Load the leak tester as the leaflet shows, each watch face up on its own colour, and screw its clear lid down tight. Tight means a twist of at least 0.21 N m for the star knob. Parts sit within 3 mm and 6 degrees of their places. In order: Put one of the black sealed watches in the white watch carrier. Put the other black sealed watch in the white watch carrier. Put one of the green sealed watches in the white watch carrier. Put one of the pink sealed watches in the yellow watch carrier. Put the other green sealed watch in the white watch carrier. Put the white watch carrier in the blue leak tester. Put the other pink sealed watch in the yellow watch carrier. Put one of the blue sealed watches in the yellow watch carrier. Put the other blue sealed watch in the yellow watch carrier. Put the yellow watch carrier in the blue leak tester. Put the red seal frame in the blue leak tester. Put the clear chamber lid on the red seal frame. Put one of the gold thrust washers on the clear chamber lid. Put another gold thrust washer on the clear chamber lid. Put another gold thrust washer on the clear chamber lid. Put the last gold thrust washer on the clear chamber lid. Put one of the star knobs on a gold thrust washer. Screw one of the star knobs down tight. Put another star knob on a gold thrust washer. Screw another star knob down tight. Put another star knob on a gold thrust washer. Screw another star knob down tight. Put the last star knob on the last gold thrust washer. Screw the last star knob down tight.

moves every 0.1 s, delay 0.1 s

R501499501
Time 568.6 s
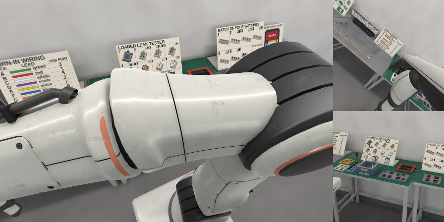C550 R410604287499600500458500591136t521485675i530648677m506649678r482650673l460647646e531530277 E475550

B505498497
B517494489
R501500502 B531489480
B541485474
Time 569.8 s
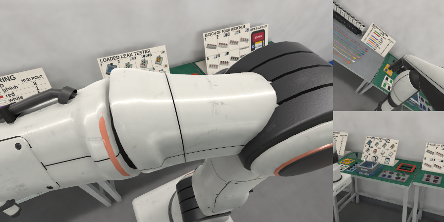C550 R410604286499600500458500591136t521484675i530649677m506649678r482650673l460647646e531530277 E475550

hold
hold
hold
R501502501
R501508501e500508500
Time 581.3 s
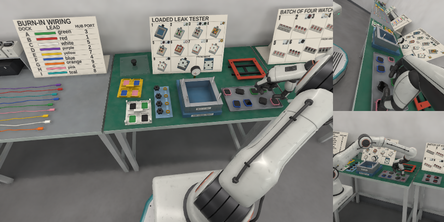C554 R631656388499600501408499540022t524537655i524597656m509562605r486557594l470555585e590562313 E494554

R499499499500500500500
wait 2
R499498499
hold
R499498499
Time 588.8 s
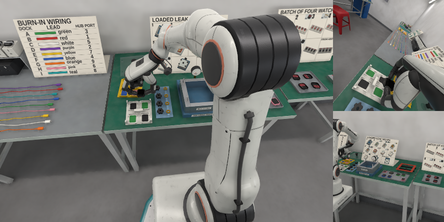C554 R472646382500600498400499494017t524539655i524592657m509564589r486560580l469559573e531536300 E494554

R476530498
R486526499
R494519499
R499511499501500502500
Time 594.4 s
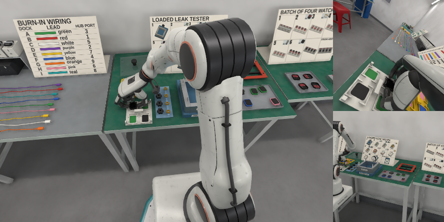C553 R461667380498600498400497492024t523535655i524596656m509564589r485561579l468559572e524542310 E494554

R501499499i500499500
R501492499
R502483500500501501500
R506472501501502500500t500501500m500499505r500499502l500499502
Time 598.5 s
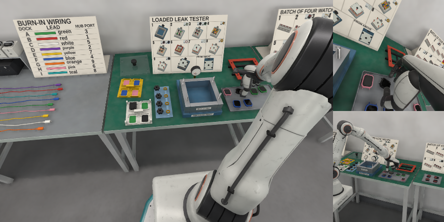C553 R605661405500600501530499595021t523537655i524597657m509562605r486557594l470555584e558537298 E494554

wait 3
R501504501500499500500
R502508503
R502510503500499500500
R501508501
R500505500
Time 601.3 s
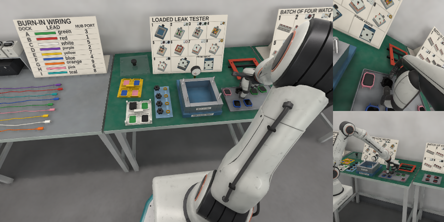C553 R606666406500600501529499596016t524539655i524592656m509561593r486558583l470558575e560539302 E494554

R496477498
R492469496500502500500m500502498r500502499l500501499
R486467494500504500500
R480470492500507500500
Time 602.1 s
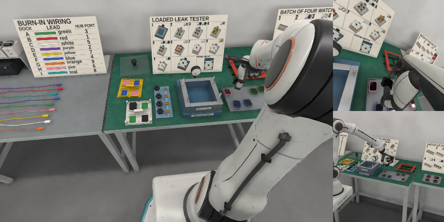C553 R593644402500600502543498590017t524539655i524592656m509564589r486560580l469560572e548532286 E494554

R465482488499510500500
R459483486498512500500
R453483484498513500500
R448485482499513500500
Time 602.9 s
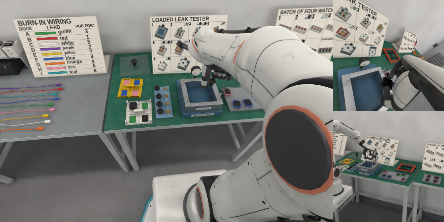C553 R551631388502600503575497566017t524539655i524592656m509564589r486560580l469560572e540529265 E494554

R437501479498515501500
R438505479498515502500
R438508480498515502500
R438511480497515502500
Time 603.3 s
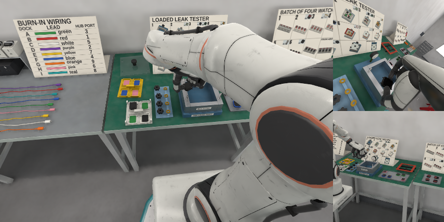C553 R524632379502600504588497547017t524539655i524592656m509564589r486560580l469560572e539529269 E494554

R438514479497515502500
R440519479498516502500
R442525480498516502500
R448530482498515502500
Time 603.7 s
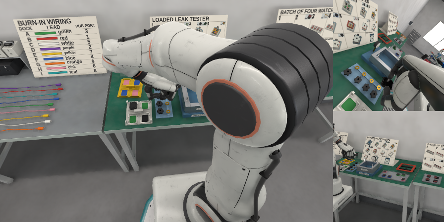C553 R497638370502600503597497524017t524539655i524592656m509564589r486560580l469560572e528531282 E494554

R458534485498512502500
R471534489498508502500
R482531493499504502500
R491525496
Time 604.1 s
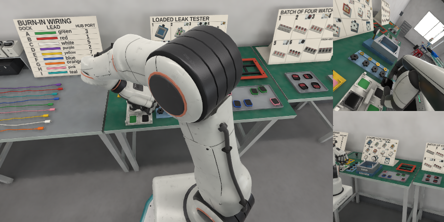C553 R481653365503600502600497508017t524539655i524592656m509564589r486560580l469560572e513538293 E494554

R497517497
R500509498
hold
hold
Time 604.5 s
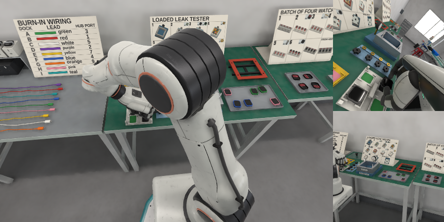C553 R479659364501600501600499508017t524539655i524592656m509564589r486560580l469560572e509540296 E494554

hold
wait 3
R502500499
hold
hold
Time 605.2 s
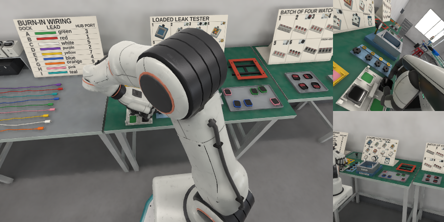C553 R479659364501600501600499508017t524539655i524592656m509564589r486560580l469560572e509540296 E494554

R501499500
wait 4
R499505496500501500500
R498511493
R498513494
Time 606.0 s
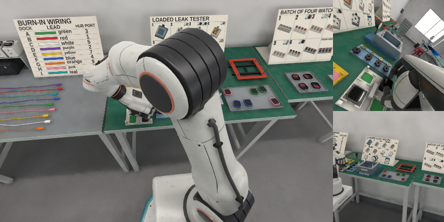C553 R479660364501600501600499507017t524539655i524592656m509564589r486560580l469560572e509540296 E494554

R499511496
R500508498
R501505499
R501502501
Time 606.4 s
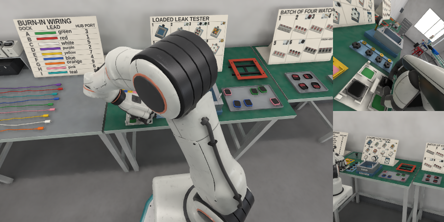C553 R478666362501600501600499507017t524539655i524592656m509564589r486560580l469560572e507541297 E494554

R501500502
hold
R501501500
hold
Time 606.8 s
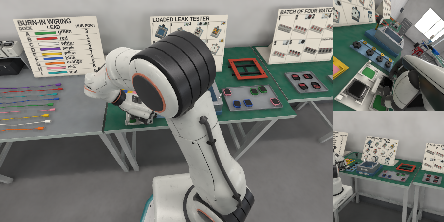C553 R478667362501600501600499507017t524539655i524592656m509564589r486560580l469560572e506542298 E494554

hold
hold
Rt500504499i501496499
Rt500499500i500499500
Ri500501500
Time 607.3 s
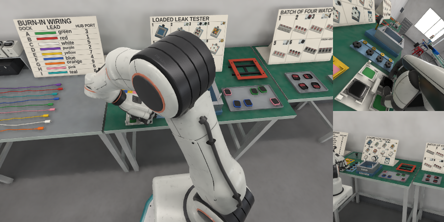C553 R478667362501600501600499507017t524539655i524592657m509564589r486560580l469560572e506542298 E494554

Rt500498500i500502500
Rt500498500i500503500
Rt500499500i500503500m500499503r500499502l500499502
Rm500499508r500499505l501498505
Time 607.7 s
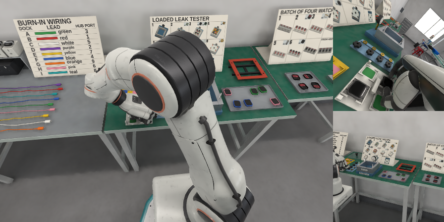C553 R478667362501600501600499507020t524538655i524594657m509564589r486560580l469560572e506542298 E494554

Rm500499508r500499505l502496506
Rm500500509r500498509l501499505
Rm500499508l500500505
R501495500m500499506r500499507l500500504
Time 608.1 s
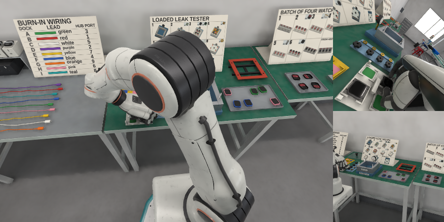C553 R478667362501600501600499507021t524537655i524596657m509563598r486558587l470556578e506542298 E494554

R501487500m500499504r500500503
R504477500m500500502r500500502l500500502
R508469501500499500500l501500502
R518464504500495500500
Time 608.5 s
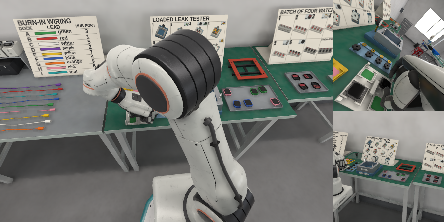C553 R479662363501600501600499507020t524537655i524596657m509561605r486557593l469556583e509540296 E494554

R531462509500489500500l501499501
R543463512500484500500
R552468514500482499500
R558473516500482499500
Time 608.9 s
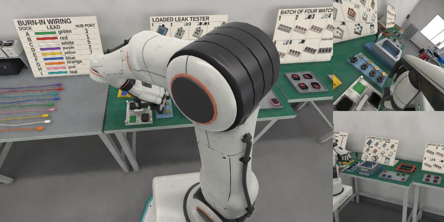C553 R491646366500600501597500523020t524537655i524596657m509562605r486557594l470556584e522533286 E494554

R562478518500482499500
R562484518500482499500
R562487518501482499500
R563490517502483498500
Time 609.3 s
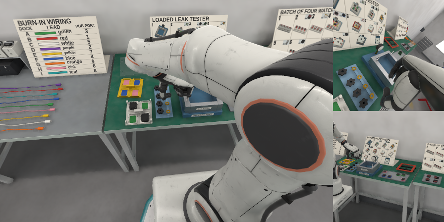C553 R516636374499600500587501549020t524537655i524596657m509562605r486557594l470555584e537529271 E494554

R564493517502483498500
R563496518501483499500
R564497519501483499500
R561499518502484499500
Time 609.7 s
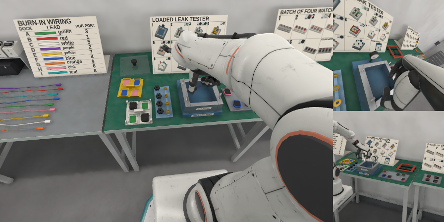C553 R544633382499600499571501571020t524537655i524596657m509562605r486557594l470555584e541530261 E494554

R555501516502486499500
R551503514502487499500
R545504513502488499500
R541505512502489499500
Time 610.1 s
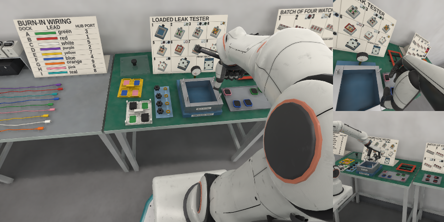C553 R568633390499600499552501585020t524537655i524596657m509562606r486557594l470555584e539529265 E494554

R539504512502490499500
R537505511502490499500
R537507511502490500500
R536509511502490500500
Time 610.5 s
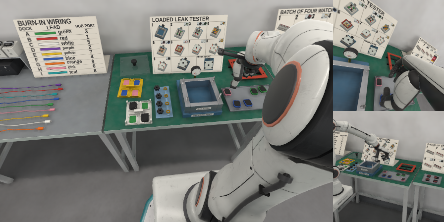C553 R585635395500600500537500593020t524537655i524596657m509562606r486557594l470555584e542530274 E494554

R536510511502490500500
R538513511501489500500
R540516512501488500500
R540520513502487500500
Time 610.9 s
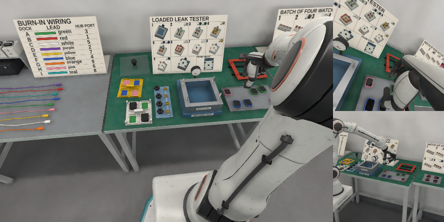C553 R602640400500600500521500598020t524537655i524596657m509562606r486557594l470555584e551532286 E494554

R540526512502487500500
R536531511501489500500
R526531508501494500500
R515529504501498500500
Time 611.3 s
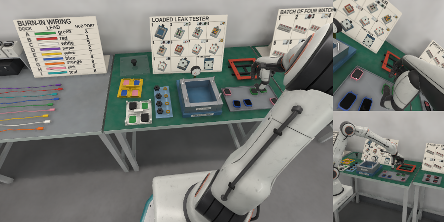C553 R618651405500600500502500600020t524537655i524596657m509562606r486557594l470555584e565540299 E494554

R506521502
R502513500501500499500
R500506499
hold
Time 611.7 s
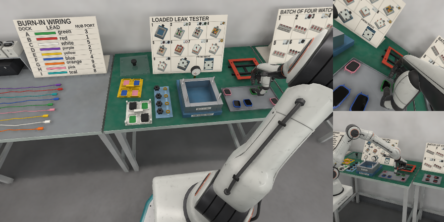C554 R623661406500600501500499600020t524537655i524596657m509562606r486557594l470555584e571544304 E494554

hold
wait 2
R499499500
R498499500
hold
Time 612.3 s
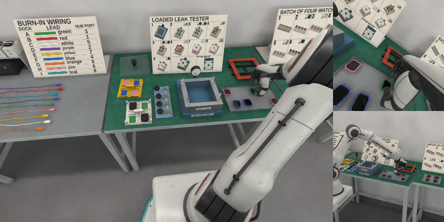C553 R623661406500600501500499600020t524537655i524596657m509562606r486557594l470555584e571544304 E494554

hold
R499498499
hold
hold
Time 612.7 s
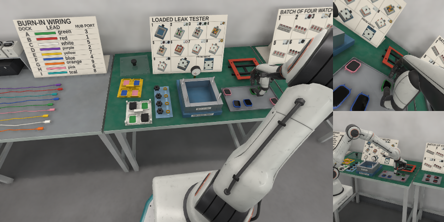C553 R622661406500600501500499600020t524537655i524596657m509562606r486557594l470555584e571544304 E494554

hold
R502504500t500496500i499504500
R503509500501501500500
R503511500
R502509499
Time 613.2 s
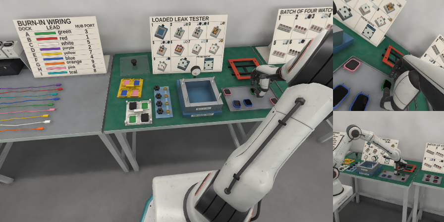C553 R623664406500600502500498600025t524534655i524599657m509562606r486557594l470555584e571545305 E494554

R501506499
R500503499
R499501499
hold
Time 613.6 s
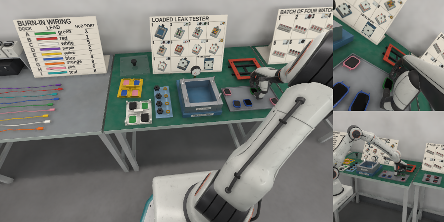C553 R624666406500600502501498600026t524534655i523599657m509562606r486557594l470555584e573546306 E494554

hold
R499500500
Rt501508500i501495500
hold
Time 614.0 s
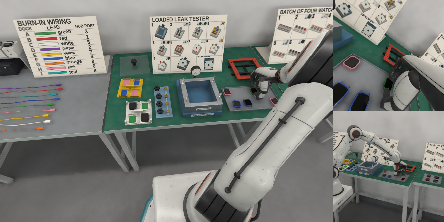C553 R624666407500600502501498600024t524535655i524598656m509562606r486557594l470555584e573546306 E494554

Ri500495500
Rt500499499i500499499
Rt500502498i501496498m500500498r500500498l500500498
R500500499t500505497i501493497m500499495r500500496l500500496
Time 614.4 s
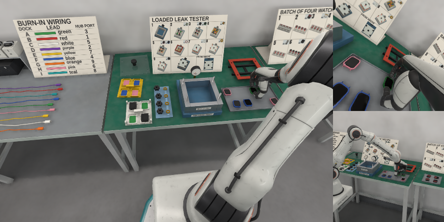C553 R624666407500600502501498600020t524538655i524596656m509562605r486557594l470555584e573546306 E494554

Rt500507498i501493498r500500496l501501496
Ri501492498m500500495r500500496l501501496
Rm500500495r500500496l501501496
Rr500500496
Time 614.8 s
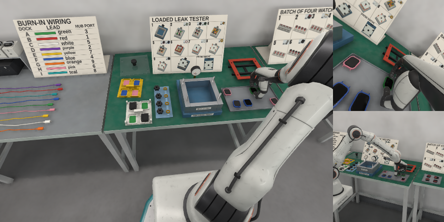C553 R624666407500600502501498600020t524537654i524596657m509561599r486557588l470556579e573546306 E494554

Rt500508498m500500496r500501496l500501497
R499495499m500500496r499501496l500501497
R498488499
R495478498m500501496r499501497l500501497
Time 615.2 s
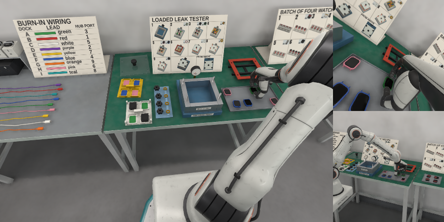C554 R624665406500600502501498600020t524537655i524596657m509561594r486558583l470558575e573546306 E494554

R490469497
R479464494m500501497r500502498l500501498
R467461490m500502498l500501499
R455463487499499500500
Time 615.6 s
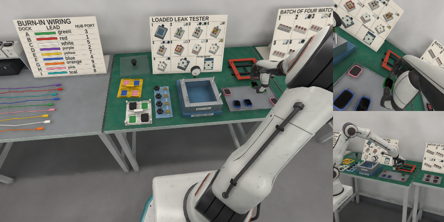C554 R617652405500600502501498600020t524537655i524596657m509563590r486559581l469559572e566541300 E494554

R447467485r499502499
R441473484499498501500
R439478483499498501500
R438483483
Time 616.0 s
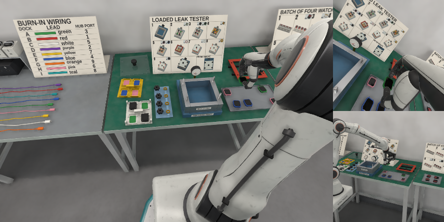C553 R594639399501600503499497600021t524538655i524596657m509564589r485561580l469560572e552532286 E494554

R437486482499499501500
R437489482
R435491482499498501500
R436493482
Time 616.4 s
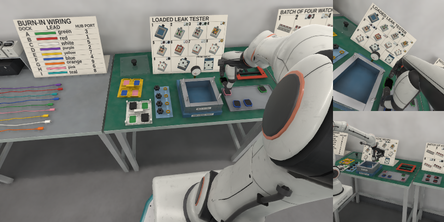C553 R564633391501600503498497600021t524538655i524596657m509564589r485561580l469560572e539529265 E494554

R436495482
R436497483499499501500
R436499483
R435501483499498501500
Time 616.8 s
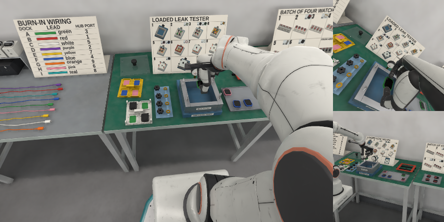C553 R539631384501600502497498600021t524538655i524596657m509564589r485561580l469560572e538530255 E494554

R436503483
R436506482
R435508482499499502500
R436511483
